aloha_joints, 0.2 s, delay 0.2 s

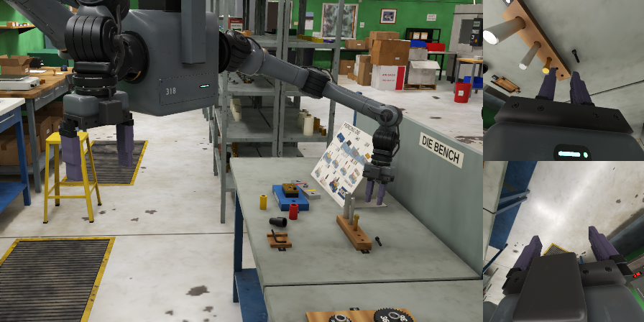R joints 2 127 -6 115 -70 32 118, 353 -497 480, 0 0 -100, 0 -100 0, 94. L joints 47 62 -60 62 -74 -1 -4, 457 515 140, 1 -20 -98, 100 3 0, 30. Torso joints 628. Base. Camera 1008 -969 730, -58 76 -29, 79 61 3
[0.829, 1.075, -1.048, 1.088, -1.296, -0.013, -0.076, 0.32, 0.040, 2.214, -0.103, 2.014, -1.218, 0.550, 2.068, 1.00, 0.628, 0.000, 0.000, 0.000]

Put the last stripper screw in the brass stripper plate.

[0.780, 0.987, -1.007, 0.963, -1.194, -0.033, 0.135, 0.32, 0.041, 2.214, -0.103, 2.014, -1.218, 0.551, 2.067, 1.00, 0.628, 0.000, 0.000, 0.000]
